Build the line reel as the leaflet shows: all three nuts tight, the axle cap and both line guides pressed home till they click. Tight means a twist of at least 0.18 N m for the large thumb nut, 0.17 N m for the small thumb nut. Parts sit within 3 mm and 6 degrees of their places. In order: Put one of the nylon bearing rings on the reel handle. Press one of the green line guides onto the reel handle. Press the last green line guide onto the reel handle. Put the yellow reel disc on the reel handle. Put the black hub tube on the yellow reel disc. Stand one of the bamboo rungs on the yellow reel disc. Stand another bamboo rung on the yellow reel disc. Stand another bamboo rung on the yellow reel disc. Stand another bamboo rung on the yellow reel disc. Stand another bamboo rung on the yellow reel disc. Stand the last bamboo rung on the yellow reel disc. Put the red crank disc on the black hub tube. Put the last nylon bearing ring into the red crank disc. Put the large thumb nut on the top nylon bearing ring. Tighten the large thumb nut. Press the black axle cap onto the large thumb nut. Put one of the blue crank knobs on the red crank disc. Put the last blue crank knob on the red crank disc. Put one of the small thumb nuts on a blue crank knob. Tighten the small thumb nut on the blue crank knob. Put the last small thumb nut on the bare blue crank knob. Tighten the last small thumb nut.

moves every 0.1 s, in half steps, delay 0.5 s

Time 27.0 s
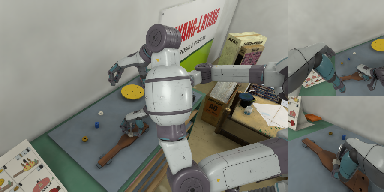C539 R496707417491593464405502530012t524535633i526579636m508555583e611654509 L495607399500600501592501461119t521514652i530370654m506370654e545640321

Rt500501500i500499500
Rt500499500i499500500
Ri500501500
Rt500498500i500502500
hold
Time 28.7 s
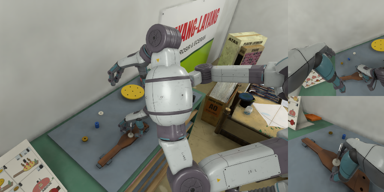C539 R496708417490593464405502530028t525525633i524594635m508554592e611654509 L495607399500600501592501461119t521514652i530370654m506370654e545640321

hold
R500500500
R500490500i500499500
R500474500
R500448500e493472507
R500428500e489460509
R500412500e487452510
R502410498e487452508
R500408498e487452506
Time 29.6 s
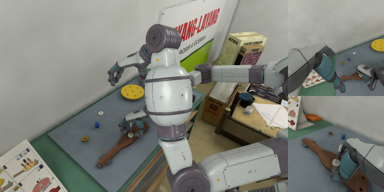C539 R496707417491593464405502530027t525525633i525591635m508554592e611654509 L495607399500600501592501461119t521514652i530370654m506370654e545640321

R500418498e489458505
R500438500
R500458500
R498478500
hold
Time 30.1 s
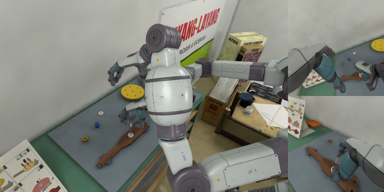C539 R496686417490593464405502530026t525525633i525590635m508554592e608644511 L495607399500600501592501461119t521514652i530370654m506370654e545640321

R500500500
hold
hold
Rt500498504i500504505m500500504
Rt500489514i501515515m499505524
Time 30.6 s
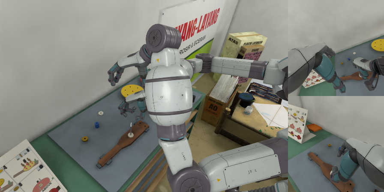C539 R496674417490593464405502530026t525525633i525590635m508554592e606637512 L495607399500600501592501461119t521514652i530370654m506370654e545640321

Rt501475519i503529518m498531551
Rt498469515i505531512m500560554
Rt499472505i507522503m502569536
Rt497485499i507509499m502539512
Rt498493498i504503499m501523500
Rm500509499
Ri501504499
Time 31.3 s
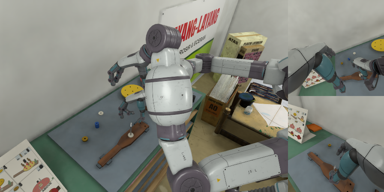C539 R496674417491593464405502530063t525508651i526614653m507568632e606637512 L495607399500600501592501461119t521514652i530370654m506370654e545640321

hold
R502500504t500507501i501499500m500497500
R512500515502500500500t500510501i500494500m500493500
R526500531504500499500t500513501i500491500m500490500
R543498551506500499500t499511500i500490500m500490500e536490546
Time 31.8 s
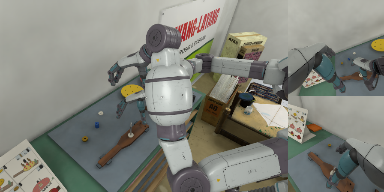C539 R496674417491593464405502530119t522486652i533626655m509629654e606637512 L495607399500600501592501461119t521514652i530370654m506370654e545640321

R555496566506500499500t499511500i500490500m500489500e548486558
R559496571506500499500t500511500i500490500m500489500e554488562
R562500573508500497500t500511500i500490500m500489500e556490559
R562498573508500497500t500511500i500489500m500489500e558488557
R561496571508500497500t500511500i500489500m500489500e561486555
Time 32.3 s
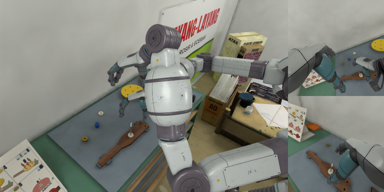C539 R500674421491594466405501530103t522498653i534620654m509622654e609637515 L494607399500600501592501461119t521514652i530370654m506370654e545640321

R561496571508500497500t500510500i500489500m500489500e563486553
R562496573508500497500t500509500i500489500m501489500e565484550
R562500573508500497500t500508500i500489500m501489500e569486548
R560496573508498497500t500508500i500489500m500489500e570484546
R562496573508500497500t500509500i500489500m500489500e572484543
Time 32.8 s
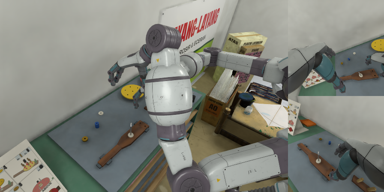C539 R516673441491596472405500530069t521515653i534604655m509605654e623634531 L495607399500600501592501461119t521514652i530370654m506370654e545640321

R562498573510500497500t500509500i500495500m500495500e574484541
R560496573508500497500t500502500i500495500m500495500e575482537
R559498571508500497500t500503500m500496500e579482534
R561498571508500497500t500500499i500499500m500499500e583486532
R562496573508500497500t500505499i500498499m500498499e584482530
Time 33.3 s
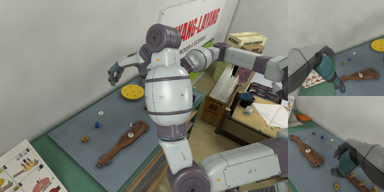C539 R532672460492597479405498530039t521528653i534587655m509588654e642630545 L495607399500600501592501461119t521514652i530370654m506370654e545640321

R562498573508500497500t500502500i500499500m500499500e586484525
R560498573508500497500t500500501e585480521
R559498571508500497500t500503500i500498500m500498500e587480519
R561500571508500499500t500499500i499500500m500499500e591482515
R561502571510500499500t500501500i500501500m500501500e590482511
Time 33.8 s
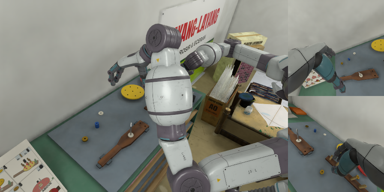C539 R549672480493599487405497530026t521534653i534581655m509581654e663626555 L495607399500600501592501461119t521514652i530370654m506370654e545640321

R559506571510500497500t500499500i500501500m500501500
R559516569510500497500
R557528567510500497500
R548548558
R536560544502500500500
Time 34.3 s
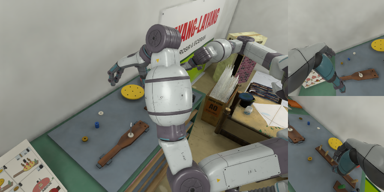C539 R565671500494600494405496530022t521536653i533579654m509579654e687622561 L495607399500600501592501461119t521514652i530370654m506370654e545640321

R521560526
R507546509
R500524502
hold
hold
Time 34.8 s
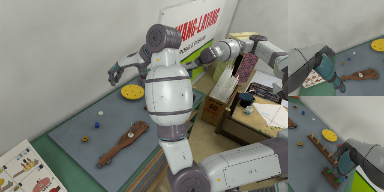C539 R580679517496600501405496530023t521536653i533580654m509580654e709619561 L495607399500600501592501461119t521514652i530370654m506370654e545640321

hold
hold
hold
R500504500
R500516500
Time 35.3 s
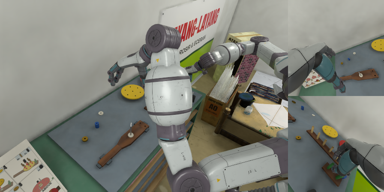C539 R581687519496600501405495530023t521536653i533580654m509580654e713621561 L495607399500600501592501461119t521514652i530370654m506370654e545640321

R500530500
R500536502e496504501
R500534502
R500520500
hold
hold
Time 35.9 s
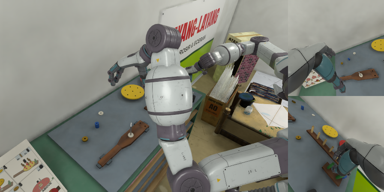C539 R581688519496600501405495530023t521536653i533580654m509580654e713621561 L495607399500600501592501461119t521514652i530370654m506370654e545640321

Rt500501500i500499500m500499500
Rt500504500i500496500m500495500
hold
Rt500504500i500496500m500495500
Rt500503500i500496500m500495500
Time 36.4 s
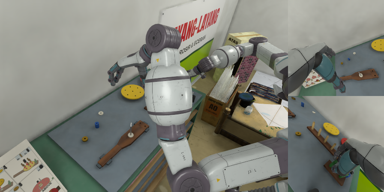C539 R581695519496600501405495530023t521536653i533580654m509580654e712622561 L495607399500600501592501461119t521514652i530370654m506370654e545640321

Rt500503500i500496500m500495500
Rt500503500i500495500m500495500
Rt500503500i500495500m500495500
Rt500499500i500500499m500495500
Rt500501500i500499500m500500499
R500502500t500505499i499497499m500500499
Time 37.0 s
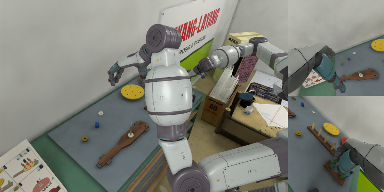C539 R581695519496600501405495530013t522541653i534575655m509574654e712622561 L495607399500600501592501461119t521514652i530370654m506370654e545640321

Rt500507498i499496499m500499499
Rt500504499m500499500
Rt501504499m500498500
Rt501505499i500496499
Rt501506499i499495499m499498499
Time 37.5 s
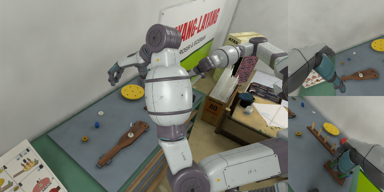C539 R581695519496600501405495530008t521541653i534572654m509567654e712622561 L495607399500600501592501461119t521514652i530370654m506370654e545640321

hold
R500498500m500498499
R500484500
R498468498
R491462489
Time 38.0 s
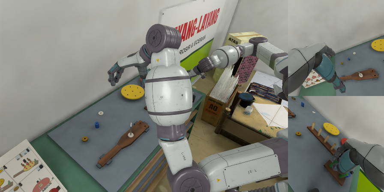C539 R581695519496600501405495530005t521544653i534571655m509567654e712622561 L495607399500600501592501461119t521514652i530370654m506370654e545640321

R479466476
R458474453
R437482433e405516502
R426490423t501507498i499494498e385520496
R423492419t501506498e382524491
